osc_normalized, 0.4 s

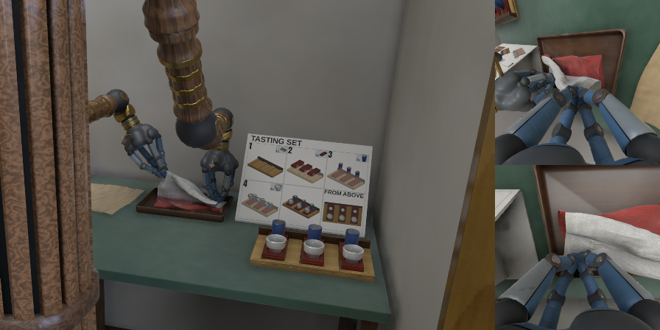R 753 -226 28, 0 0 -100, 71 70 0, 0, tips 0 -8 179, 11 0 180, 0 7 181, -11 0 180. L 714 -29 115, 0 -57 -82, -71 58 -41, 0, tips 0 10 181, 11 3 183, -1 -9 183, -10 1 184. Base. Camera -776 -558 617, 95 14 -28, 17 -98 6

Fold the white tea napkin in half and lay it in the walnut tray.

[0.000, 0.000, 0.000, 0.000, 0.000, 0.000, 1.00, 0.000, 0.000, 0.000, 0.000, 0.000, 0.000, 0.000, 0.000, 0.000, 0.000, 0.000, 0.000, 0.011, 0.015, -0.056, 0.000, 0.000, 0.000, 1.00, 0.000, 0.000, 0.000, 0.000, 0.000, 0.000, 0.000, 0.000, 0.000, 0.000, 0.000, 0.000, 0.000, 0.000, 0.000]
